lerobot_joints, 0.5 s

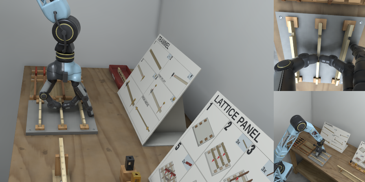R joints 39 31 5 120 -6 31 -13, 514 -313 20, -2 1 -100, 96 -28 -2, 0, tips 0 -15 159, 30 95 176, 0 9 160, -30 97 176. Torso joints 490. Camera 115 -1386 569, 51 78 -38, 86 -50 11
{"j1.pos": 38.6, "j2.pos": 30.7, "j3.pos": 5.1, "j4.pos": 119.7, "j5.pos": -5.8, "j6.pos": 31.0, "j7.pos": -12.9, "grip.pos": 0, "thumb_x.pos": 0.0, "thumb_y.pos": -14.9, "thumb_z.pos": 158.7, "index_x.pos": 30.3, "index_y.pos": 94.7, "index_z.pos": 176.4, "middle_x.pos": 0.0, "middle_y.pos": 8.7, "middle_z.pos": 160.4, "ring_x.pos": -30.3, "ring_y.pos": 97.4, "ring_z.pos": 175.6, "t1.pos": 490.2}

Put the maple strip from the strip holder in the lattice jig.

{"j1.pos": 38.2, "j2.pos": 30.9, "j3.pos": 4.8, "j4.pos": 119.4, "j5.pos": -6.0, "j6.pos": 31.5, "j7.pos": -12.6, "grip.pos": 11, "thumb_x.pos": 0.0, "thumb_y.pos": -22.3, "thumb_z.pos": 158.6, "index_x.pos": 30.3, "index_y.pos": 105.1, "index_z.pos": 170.9, "middle_x.pos": 0.0, "middle_y.pos": 18.3, "middle_z.pos": 160.4, "ring_x.pos": -30.3, "ring_y.pos": 109.4, "ring_z.pos": 169.1, "t1.pos": 490.0}
